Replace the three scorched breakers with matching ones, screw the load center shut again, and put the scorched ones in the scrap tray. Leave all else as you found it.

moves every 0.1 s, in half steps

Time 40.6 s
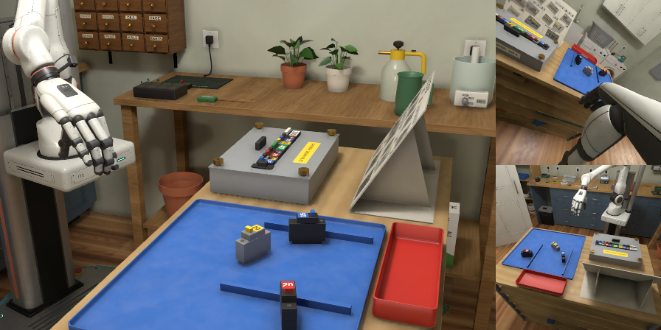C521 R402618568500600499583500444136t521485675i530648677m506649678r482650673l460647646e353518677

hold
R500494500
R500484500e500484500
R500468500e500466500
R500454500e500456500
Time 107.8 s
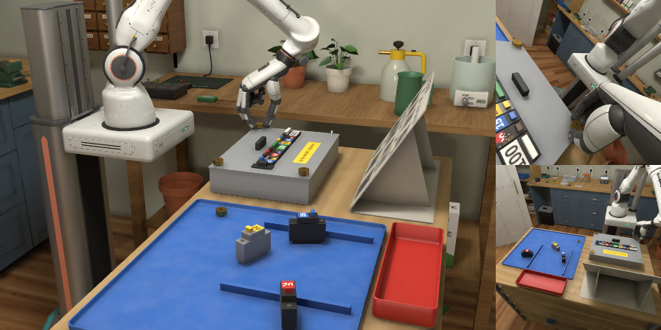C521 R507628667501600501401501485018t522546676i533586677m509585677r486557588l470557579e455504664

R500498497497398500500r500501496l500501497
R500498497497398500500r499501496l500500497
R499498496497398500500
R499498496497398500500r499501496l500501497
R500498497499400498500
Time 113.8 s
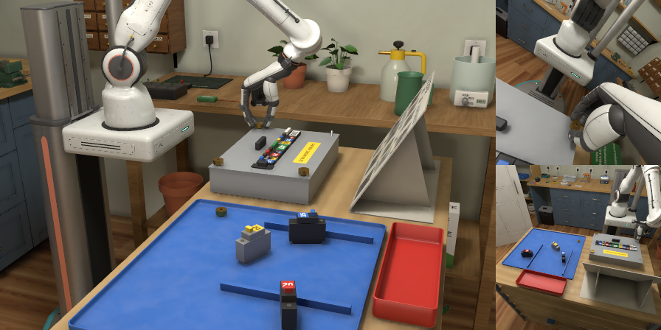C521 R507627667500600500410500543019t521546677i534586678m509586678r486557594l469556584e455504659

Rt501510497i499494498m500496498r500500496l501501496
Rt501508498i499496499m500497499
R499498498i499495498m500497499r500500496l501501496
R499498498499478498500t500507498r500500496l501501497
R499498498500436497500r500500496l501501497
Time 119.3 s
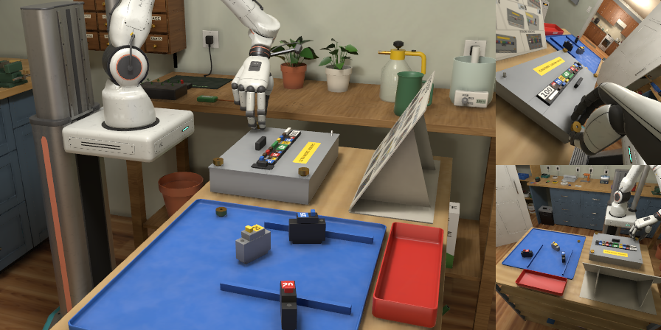C521 R508627667501600500463500407025t520542676i534587678m508589677r485560580l469559573e438497671

R496500498501604502500r500498505l501497505
R499502498501602502500t501499500m501502500r501496507l501497508
R499500498501602502500r500498508
R497500500503602500500l500500504
R497500500503604500500r500501505l500500503
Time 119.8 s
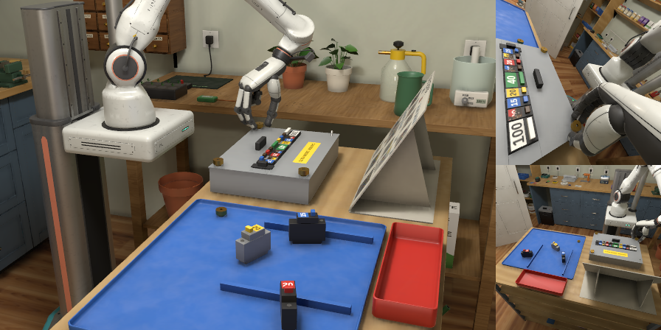C521 R508627667501600499406500466029t521541676i534591678m509591677r486557590l469556581e454503668

R497498500503604500500r500500503
R497498500503602500500r500500503l501500502
R499496498503582500500t500505500i500497500m500496500l501500502
R497496500503548500500
R498498501502522499500i500497500
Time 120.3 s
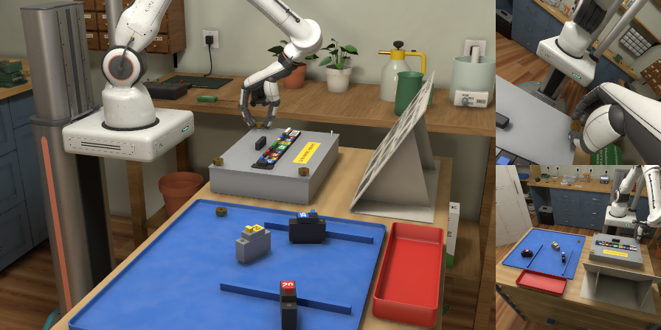C521 R508627667500600499409500540024t521544676i534589678m509589678r486557594l470556585e455504659

R498498501t500504500i500497500m500501500
Rt500504500i500497500
Ri500501500
Rt500502499i499500500m500498500r500500499l500500499
R497498500501478502500t501505498i499498499m500496499r500500496l500500496
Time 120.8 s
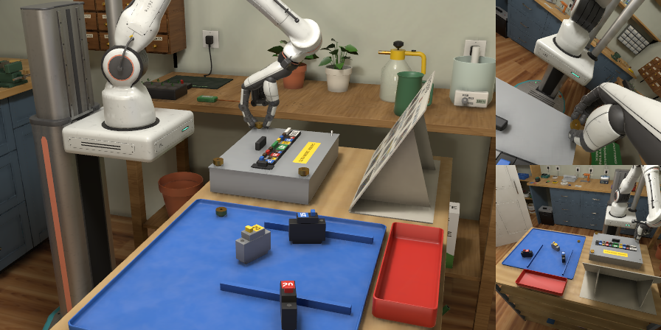C521 R508627667500600500409500542021t521547677i533588678m509589678r486557594l470556584e455504659

R496498498500436500500l501500496
R497500500500408500500r500500496l501501496
R497498500500398500500t500507498m500497499r500500496l501501496
R499498498498398501500t500508498i500497500r500500496
R499498498497398500500t500509498m500496499r500501496l500501497
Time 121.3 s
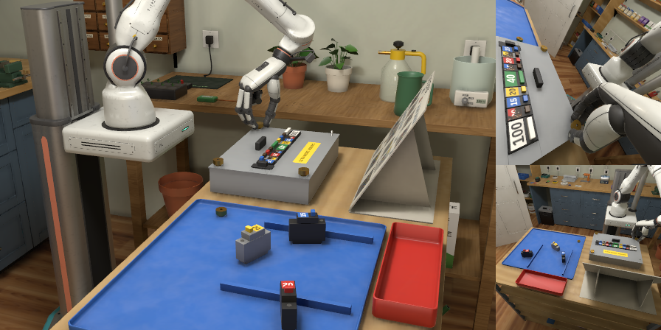C521 R508627667500600501409501458019t522547676i533587678m509588677r486557587l470557578e454503667

R497498497497398500500t500510497i500496499r500501496l500501497
R497498497499398498500t500511497m500495499r500501496l500501497
R497498497499400498500t500512497r500501496l500501497
R497498497499400498500l500501497
R499500496499400498500r499502498
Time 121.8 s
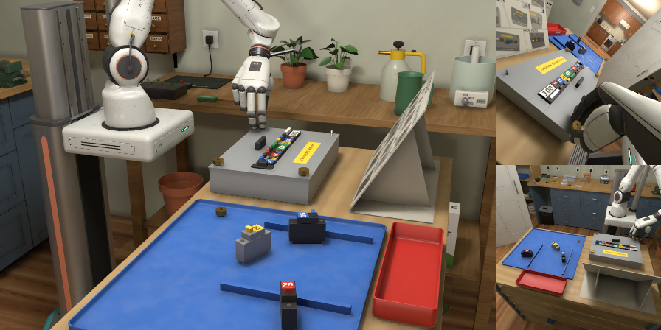C521 R508627667500600501475501403018t521546676i533585677m509586678r486558582l469559574e437496670

R499500496499400498500i500499500r499502498
R496500495499422498500t501507498m500499499r500501500
R496500495497462497500t500501500i500501500m500501500r501499501l500500501
R501500494499514498500t499500500i500501500
R501500494499566498500t499499500i500502500m500502501
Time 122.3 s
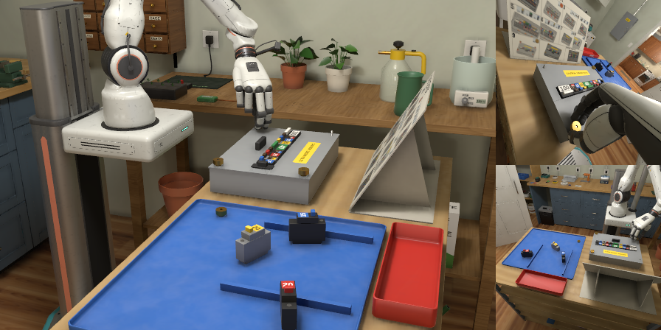C521 R507627667500600500518500402021t521543677i534585677m509587677r487558582l469559574e425493666

R499500496500594500500t499499499i500503500m500503500
R499500498500602500500t501499499i500504500m500504500
R499500498500604500500t501498499i500502500
R499502498500604500500
R499500498501602502500t500499500i500501500m500501500r499499502l500499502
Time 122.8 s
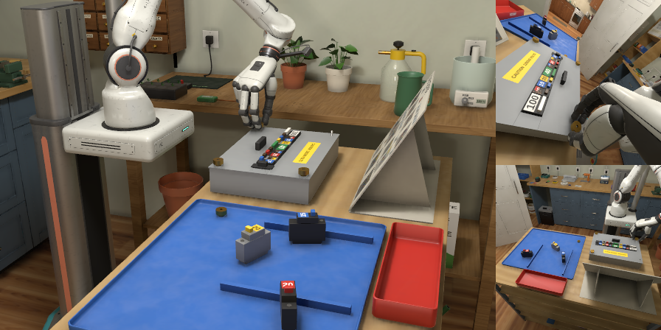C521 R507627667501600499431500427028t521541676i534589677m509591678r487558582l469559574e445500671

R499500498501602502500r499499506l501497504
R499500498503602500500i500502501r499499505l500499503
R499500498503602500500i500502501l502497505
R499498498503602500500m500501500r500500503l501498504
R498498501503602500500i500501500l501498504
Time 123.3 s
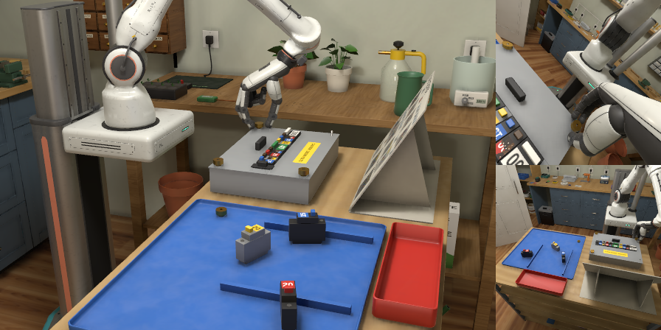C521 R508628667500600499401500512030t521541676i534591678m509592678r486557588l470555580e456504664

R498496501503582500500t500504500i500495500m500496500r500500506l500500505
R497496500503548500500l500501504
R499496498503520497500t500504500i500495500
R499498498502508499500t500503500i500498500m500496500
R499498498t500503500i500500499m500496500
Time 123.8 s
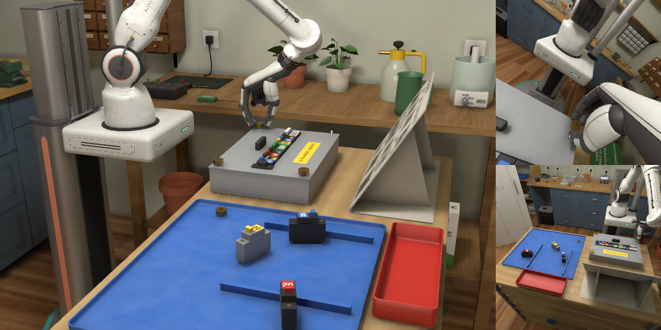C521 R508627667500600500410500543021t521545676i534587678m509587678r486557594l469555585e455504659

Rt500500501m500501500
Rt500503499i499496499m500499499r500500499l501500499
R499500498502476499500t501507498i499494499m500497498r500500496l501501496
R497500500502436499500t501506498i499495499
R497498500500408500500i499495499r500500496l501501496
R499498498497398500500t500507498i499495499r500500496l501501496
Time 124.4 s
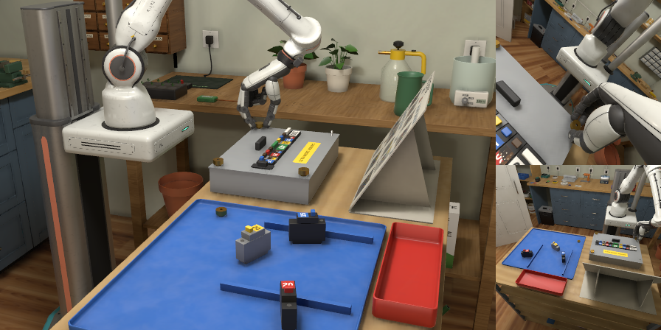C521 R507627667501600501401500514019t522546676i534586678m509586677r486557590l470556581e456504663

R499498498497398500500t500509498i499494499m499497499r500500496
R499498498497398500500t501510497i499494498m499496499r500501496l500501497
R500498497497398500500i499494498r500501496l500501497
R500498497497398500500t502511497i499493498m500495499r500501496l500501497
R499498496499398498500r500501496l500501497
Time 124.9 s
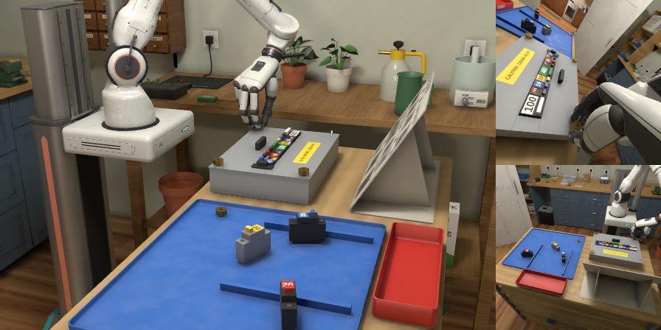C521 R508627667500600501433501426018t521546676i533585678m508585677r486558584l470558576e445499671

R497498497499400498500t501512497l500501497
R499498496499400498500t501512497i500496499r499502498
R499500496499402498500
R499500496499424498500t500506498i500498499m500499499r500501500
R499498496499462498500t500501500i500501500m500501500r501499501l500500501
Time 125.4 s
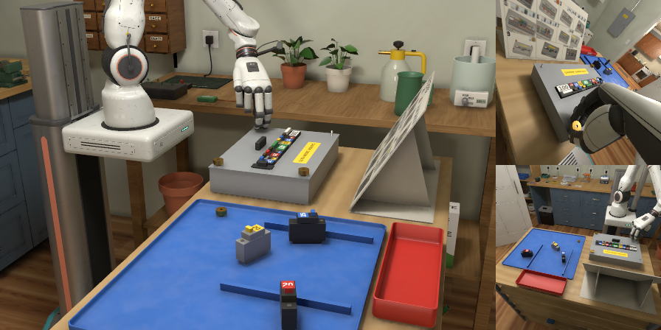C521 R507627667500600501526501403017t522545677i534582677m508584677r486560580l469559573e425493666

R499498496499514498500t499500500i499502500m500502500
R499498496499566498500t499499499i499503500m500502500
R500500497500594500500t500499499i500503500m500503500
R500502497500604500500t501499499i500503500m500503500
R499502498501604502500t501498500i500503500m500503500
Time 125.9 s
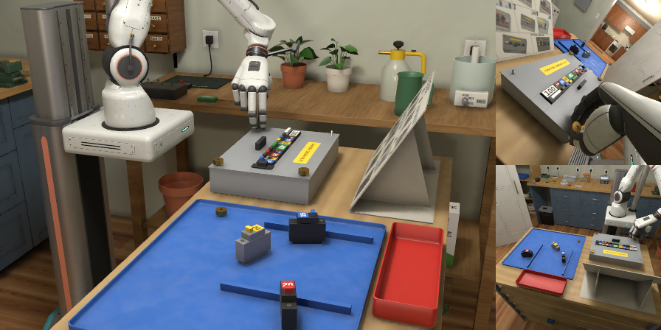C521 R508627667501600500472500404024t522542676i533586677m508587677r487559581l469559573e437496671

R497500500501604502500t500499500i500504500m500504500r499499502l500499502
R497500500501602502500i500504501r500497504l501497504
R497500500501602502500m501502501r499499508l502496505
R497500500501602502500m501501501l501497505
R497500500503602500500r500500504l501498504
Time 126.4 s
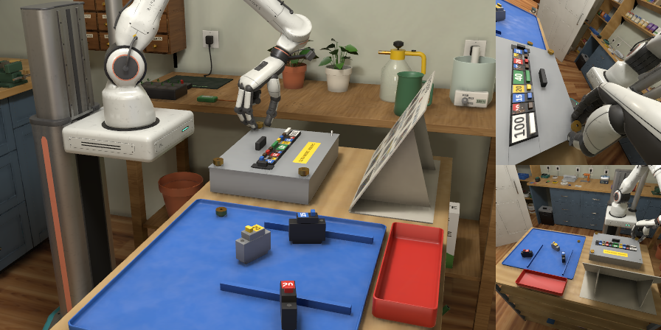C521 R508627667501600499410500457029t522541676i533591678m509591678r486556587l470556578e453503668

R497498500503604500500r500500503l500500502
R497498500503602500500r500500503l501500503
R498498501503582500500t499504501i501494500m500495500r500501504l500501504
R498496501503550500500t500509501
R497496500503522500500t500504501i500494500m500495500
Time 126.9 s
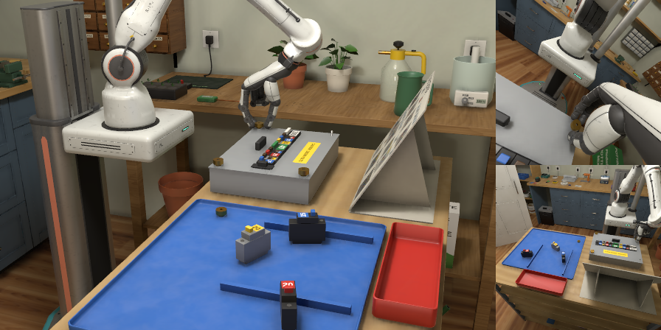C521 R508627667500600499409500541023t521544677i534587679m509588678r486557594l470555584e455504659

Rt500505500i500499500m500499500
Rt500503499i499497499m500498499l501500500
Rt501508497i499495498m500496498r500500497l501501497
Rt501512496i499492497m499493497r500500496l501501496
R497498500502476499500r500500496
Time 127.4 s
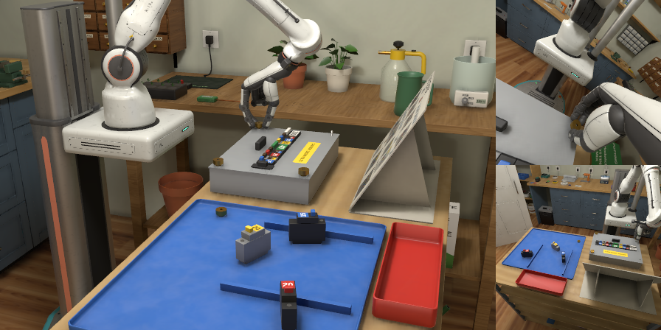C521 R508627667500600500410500543018t521547676i534586678m509587678r486558592l470556583e455504659

R499496498502436499500r500500496l501501496
R500496500500410500500t501511497r499500496
R500498500498398501500r499500496l500501497
R499496498497398500500r500501496l500500497
R499496498497398500500
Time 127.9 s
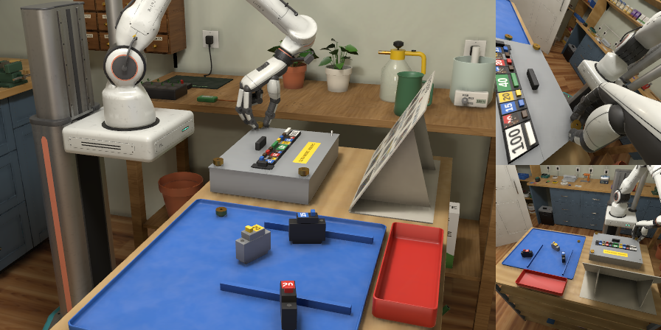C521 R508627667500600501403500475016t521548676i534585678m508586678r486557586l470557578e454503667

R497498497497398500500r500501496l500501497
R499498496499400498500
R499496496499400498500i499496499r499501496l500501497
R499498496497400500500
R499498496499400498500
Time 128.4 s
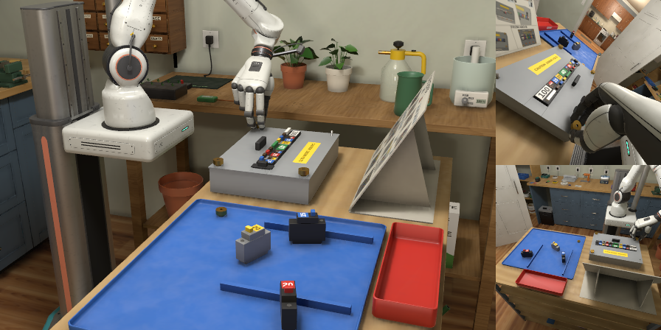C521 R507627667500600501475501403016t521546677i534583677m508585677r486559580l469559573e437496671

R499498496499400498500m501497499r500502499l500501499
R499498496499422498500t501507499i500499500m500498500r500501500
R499498496499464498500t500501500i500501500m500501500r500500501l500500501
R501498494499514498500t499500500i500501500r500499501
R502498496499564498500t499499500i500502500m500503500r500499500
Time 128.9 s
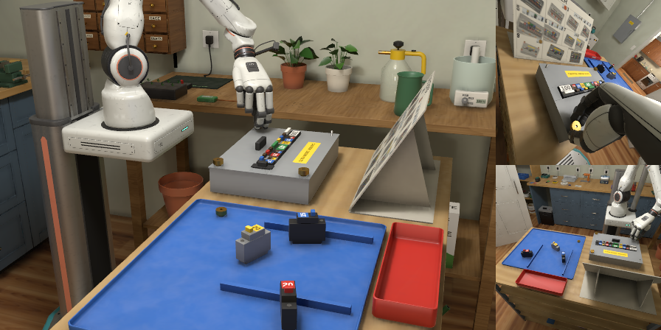C521 R507627667500600500524500403019t521544677i534584677m508585677r486559581l469559573e425493666

R500500497499594498500t500499499i500503500m500503500l501500500
R500500497500604500500t501499499i500503500m500504500
R499500498501604502500t502498499i500505500m500504500r500499503l501498503
R499502498501604502500i500505501r500498509
R497502500501604502500t501499500m501503501l501496505
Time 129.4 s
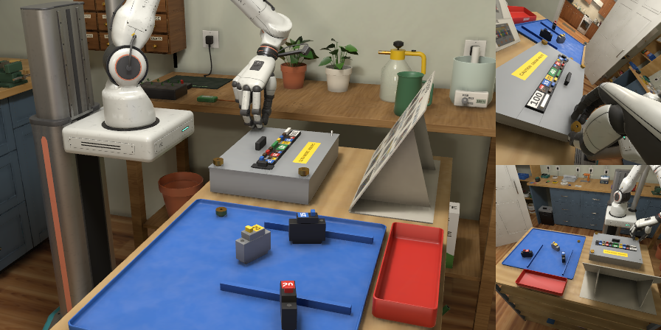C521 R508627667501600500439500421028t521541676i534589678m508590677r486557584l469557576e445500671

R497500500501602502500r500499505l501499507
R497498500501602502500i500501500r500500503
R497500500503602500500r500500503l500501504
R499500498502600499500r500500503l500500503
R497498500503602500500r500500503
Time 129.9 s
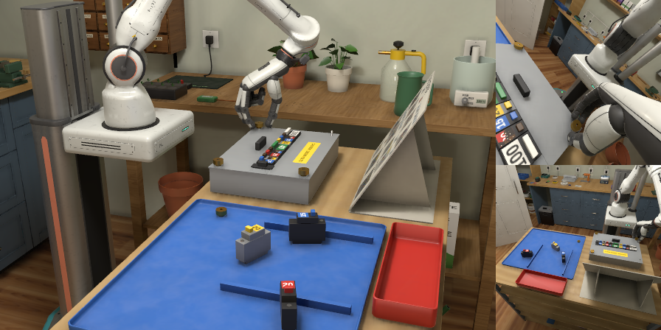C521 R508627667500600499400500494030t521541676i534591678m509592678r486557591l470556583e456504664

R497496500503584500500t500505500i500495500m500494500
R499496498503550500500
R498496501503520500500i500495500m500494500
R498498501502506499500t500504500i500495500m500500499
R499498498502502499500t500504500i500499500
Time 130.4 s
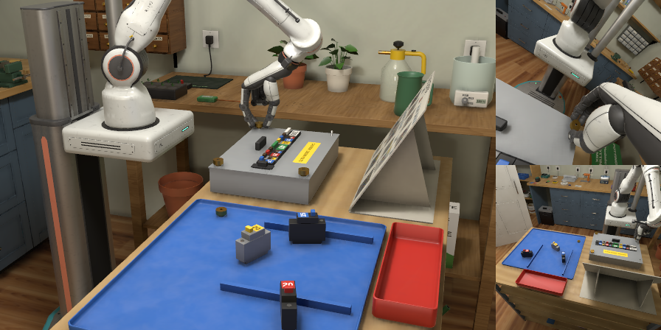C521 R508627667500600499410500543020t522546677i534587679m509587679r486557593l470556584e455504659

hold
Rt500503499i499496499m500496499
R497500500500478500500t501506498i499493498m499493499r500501497l501500497
R497500500500436500500t501510496i498491497m499492497r500500496l501501496
R499500498500408500500t501511497m500493498r500500496
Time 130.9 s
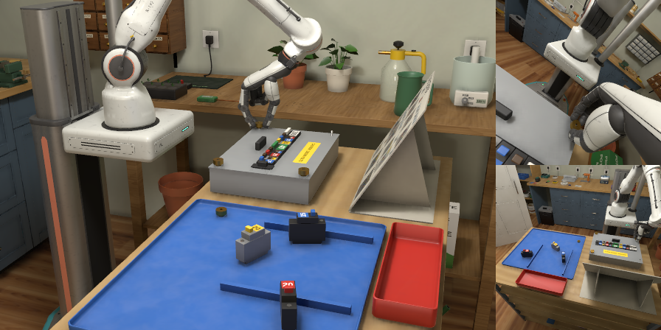C521 R507627667500600500405500531017t522547676i534585678m509586678r486557592l470556583e456504661

R499498498499398498500t501512497m500494498r500500496l501501496
R499498498499398498500r500500496
R500498497497398500500r500500496l501501497
R500498497497398500500r500501496l500501497
R500500497497400500500
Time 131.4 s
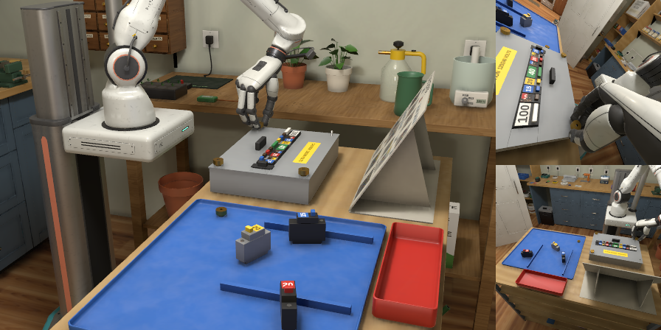C521 R507627667500600501426501433016t521547676i533584678m509585678r486557585l470558577e448501670

R499498496497400500500i499494499r499501496l500501497
R499498496499400498500
R501500494499398498500r499501497l500501497
R502500496499400498500
R500500497499422498500t502507498i500498499m500498499r500501500l500500499
